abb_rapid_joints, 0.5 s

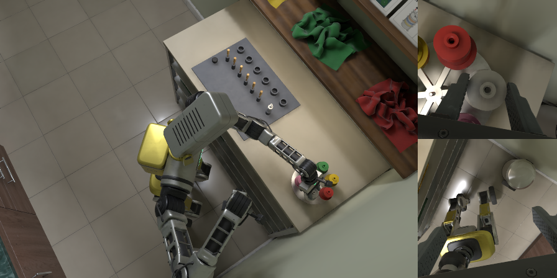R joints 141 49 -90 110 137 -112 71, 280 -189 473, 0 0 -100, 0 -100 0, 110. L joints 57 4 -41 57 -144 73 2, 645 34 118, 43 -25 -87, -51 -86 0, 46. Torso joints 463. Base. Camera 217 -345 1666, -7 32 -95, 97 24 1
T_ROB_R: MoveAbsJ [140.7,48.7,-89.6,110.2,137.3,-111.9,71.3], vmax, fine, tool0;
T_ROB_R: g_MoveTo 110.0;
T_ROB_L: MoveAbsJ [57.4,3.6,-41.2,57.4,-144.3,73.2,1.8], vmax, fine, tool0;
T_ROB_L: g_MoveTo 46.1;
Set_torso [463.3];
Set_base [0.0,0.0,0.0];

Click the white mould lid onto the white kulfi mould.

T_ROB_R: MoveAbsJ [140.4,48.6,-89.8,109.9,137.0,-111.9,71.0], vmax, fine, tool0;
T_ROB_L: MoveAbsJ [55.9,3.0,-41.9,54.2,-144.5,68.9,0.6], vmax, fine, tool0;
T_ROB_L: g_MoveTo 33.0;
Set_base [-0.1,0.0,0.0];
